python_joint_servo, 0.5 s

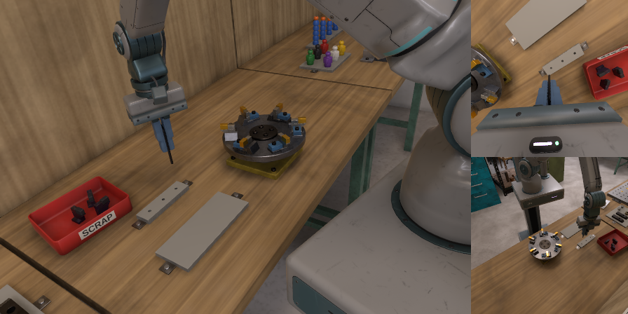R joints -36 46 -31 97 30 47 6, 578 135 125, -2 -1 -100, 24 97 -2, 4. Torso joints 579. Base. Camera -51 444 525, 66 -51 -55, -66 -75 -10
arm.servo_j([-0.637, 0.806, -0.539, 1.691, 0.520, 0.818, 0.100])
arm.gripper.move(0.004)
torso.move(0.579)
base.move(0.000, 0.000, 0.000)

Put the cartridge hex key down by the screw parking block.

arm.servo_j([-0.594, 0.891, -0.471, 1.688, 0.560, 0.718, 0.048])
arm.gripper.move(0.000)
